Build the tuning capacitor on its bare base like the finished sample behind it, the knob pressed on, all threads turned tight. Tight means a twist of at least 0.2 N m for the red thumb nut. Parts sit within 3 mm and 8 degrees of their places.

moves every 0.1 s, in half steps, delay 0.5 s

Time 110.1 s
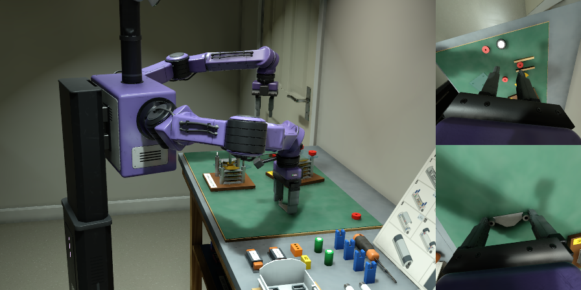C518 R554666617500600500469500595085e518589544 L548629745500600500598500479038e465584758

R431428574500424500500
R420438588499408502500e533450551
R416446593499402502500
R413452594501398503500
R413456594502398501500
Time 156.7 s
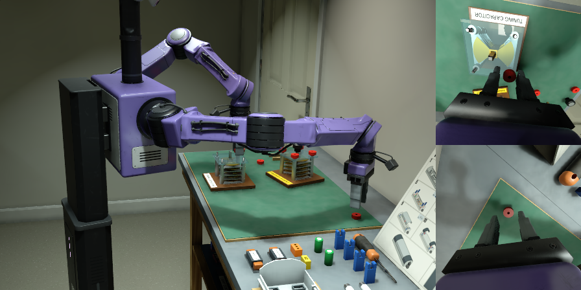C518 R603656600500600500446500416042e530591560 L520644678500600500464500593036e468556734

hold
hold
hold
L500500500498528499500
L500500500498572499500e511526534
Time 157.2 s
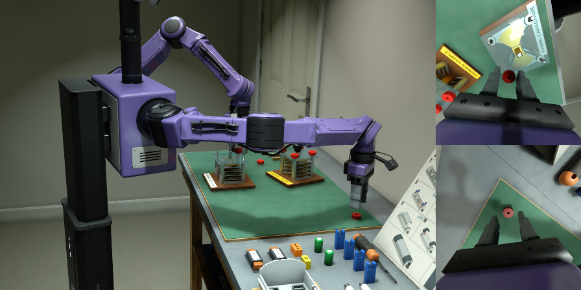C518 R603656600500600500446500416042e530591560 L520644678499600500407499537036e465549726

L500500500498612499500e517542550
L501500498498632499500
L501500498498638499500e521558552
L503500499498640499500
L501500498498640499500e518562545
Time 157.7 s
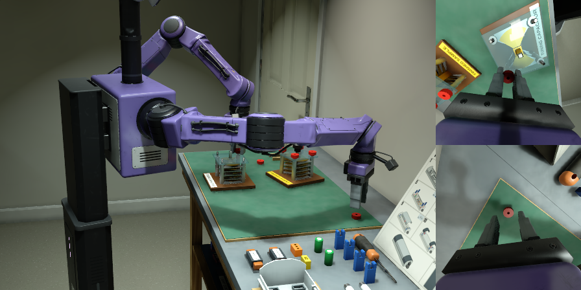C518 R603656600500600500446500416042e530591560 L520644678499600500410499543023e465550728

L501500498498640499500
L502500497500640500500e517564536
L501500496499640502500
L499500497499640502500e514564526
L498500496499640502500e512562522
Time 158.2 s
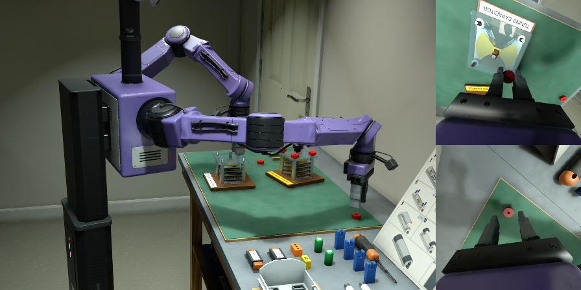C518 R603656600501600500446500416042e530591560 L520644679500600501487499599023e469561739

L499500494499640502500
L497500493499640502500e512562515
L497500493499640502500
L494500494499640502500e509564511
L494500494499640502500e507560507
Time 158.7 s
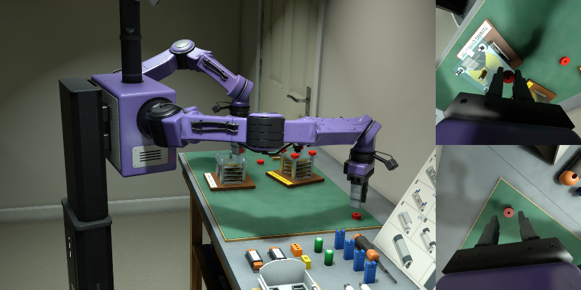C518 R603656601500600500446500416042e530591560 L521644679500600500580499560023e472575746

L494500494499640502500e507562504
L494500494499640502500e506560502
L494500494500640500500e508562498
L494500494500642500500e505560496
L494500494500642500500e504556493
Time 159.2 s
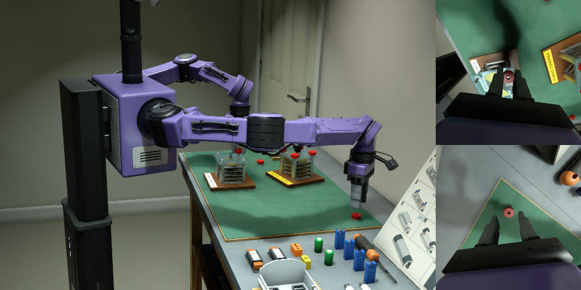C518 R603656601500600500446500416042e530591560 L521644679500600501592500460023e474587748

L496500495500640500500e504554491
L497500493500640500500e503554488
L496500495500640500500e503556485
L498500496500640500500e502556482
L498500496500616500500
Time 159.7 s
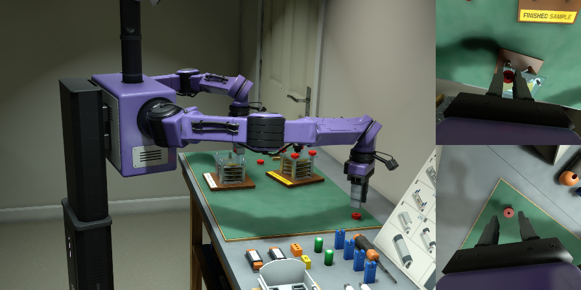C518 R603656600500600500446500416042e530591560 L521644679501600500510500401023e475600748

L499500497500570500500
hold
hold
hold
L501500498500500500513
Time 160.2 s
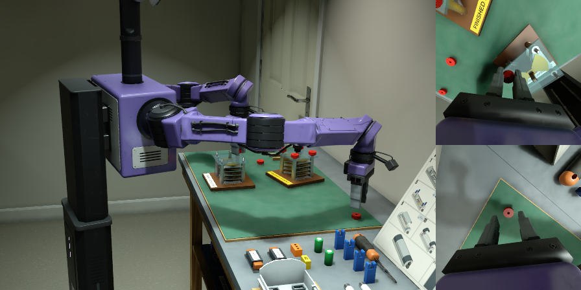C518 R603656600500600500446500416042e530591560 L520644678500600500419500442023e475612746

hold
hold
hold
L497498501500492500500
L497498501500454500500e501488503
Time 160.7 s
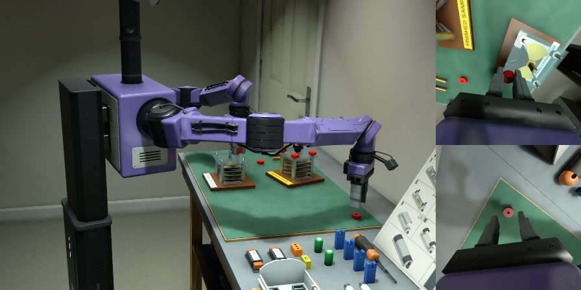C518 R603656600501600500446500416042e530591560 L520644678500600500408500460023e475613745

L497498501500408500500
L500500500500374500500e500452514
L500500500500362500500
L500500500500362500500e498446511
Re500498500 L500498500500362500500
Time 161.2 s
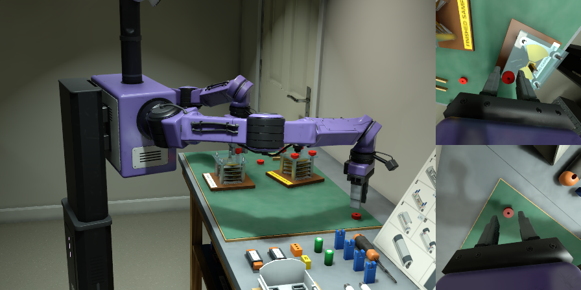C518 R603656600500600500446500416042e530591560 L520644678500600500410500457036e475612745

L500500500500362500500
L499502502500360500500e497446505
L502498501500360500500
L500498500500360500500e496444499
L498500499500362500500
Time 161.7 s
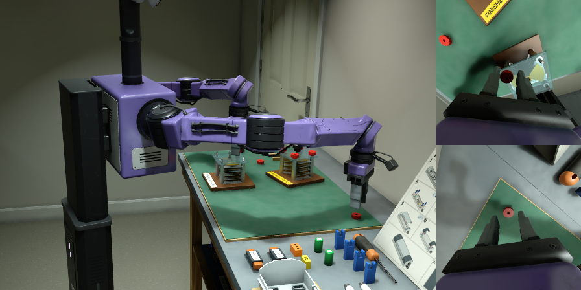C518 R603656600500600500446500416042e530590560 L520644678500600500481500402036e475601748

L500498500500362500500e493444493
L500498500500362500500
L500500500500360500500e492448490
L500498500500360500500
L499500502500362500500e491446484
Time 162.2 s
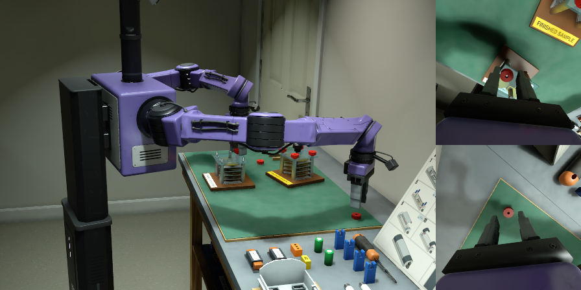C518 R603656600500600500446500416042e530591560 L520644678500600500576500435036e474588748

L499500502500362500500
L498500499500362500500e488444478
L500498500500360500500
L500498500500360500500e487448472
L500498500500360500500
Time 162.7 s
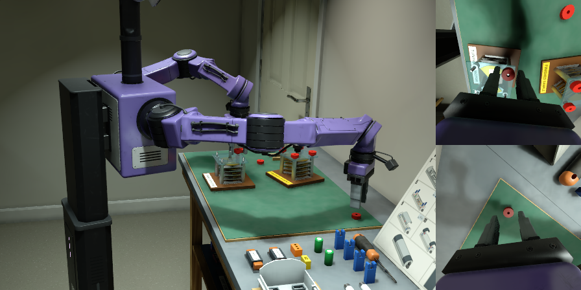C518 R603656600500600500446500416042e530591560 L520644678500600500594500535036e472575745

L498500499498362499500e484448466
L500500500500362500500
L499500502500362500500e483448457
L500498500500360500500
L500498500500368500500e482454452
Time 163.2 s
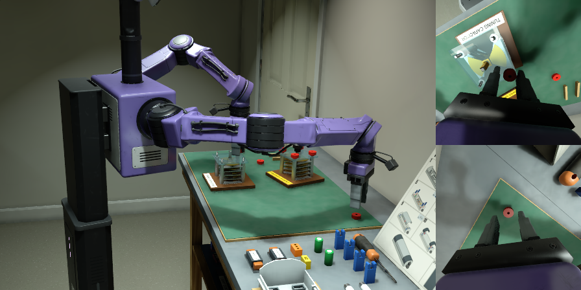C518 R603656600500600500446500416042e530591560 L520644678500600500516500599036e470563739

L500500500500408500500
L500500500500454500477
hold
hold
hold
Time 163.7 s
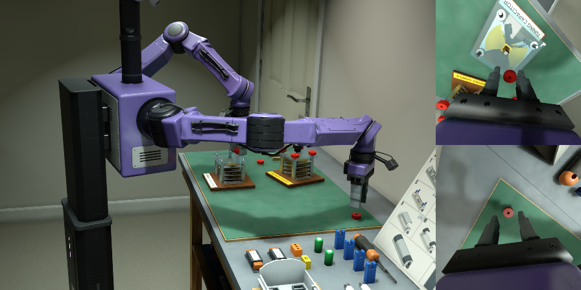C518 R603656600500600500446500416042e530591560 L520644678500600500422500562036e466551729

L500500500498508499500
L500500500498546499500
L500500500498592499500e513534542
L500500500498624499500
L503500499498636499500e518556555
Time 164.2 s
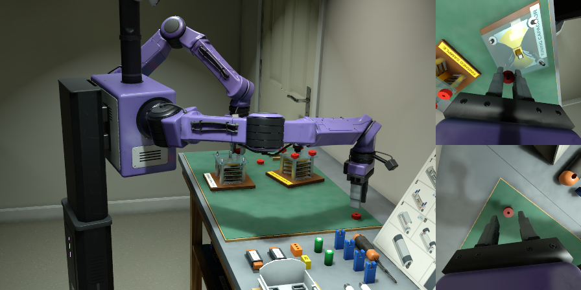C518 R603656600501600500446500416042e530591560 L520644678499600500407499536023e465549726

L503500499498638499500
L504500498498638499500e518562548
L502500497500638500500
L502500497499638502500e518564538
L499500497499638502500
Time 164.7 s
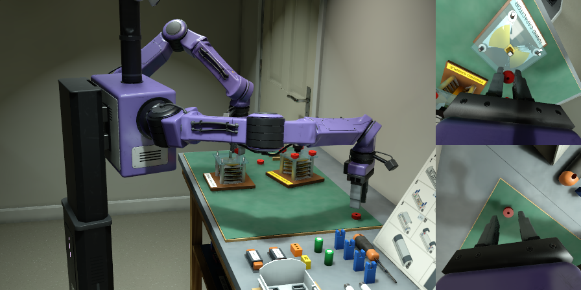C518 R603656600501600500446500416042e530591560 L520644678500600500438499578023e467555734

L498500496499638502500e513564531
L499500494500638500500
L497500493499638502500e512562522
L497500493499638502500
L494500494499634502500e509558516
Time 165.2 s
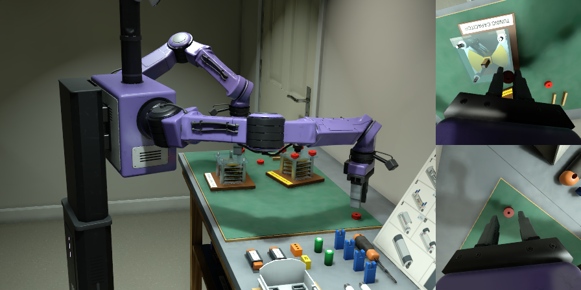C518 R603656601500600500446500416042e530591560 L520644679500600501537499593023e471568743

L493500493499616502500e507550512
L493500493499594502500e506546509
L493502493499578502500e507538504
L493504493499572502500e505536503
L493506493499570502500e504530501
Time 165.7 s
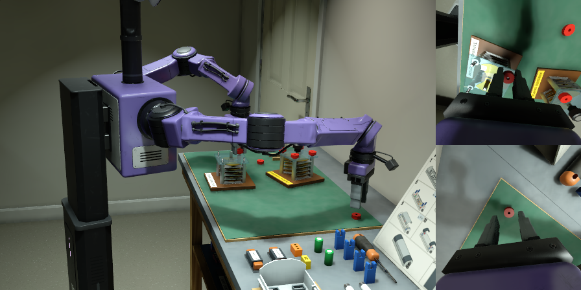C518 R604656601500600500446500416042e530591560 L521644679500600501599499516023e473580747

L491506492500570500500e504534501
L491506492500570500500
L491508492500572500500
L490508493501572503500
L490508493501568503500e504536498
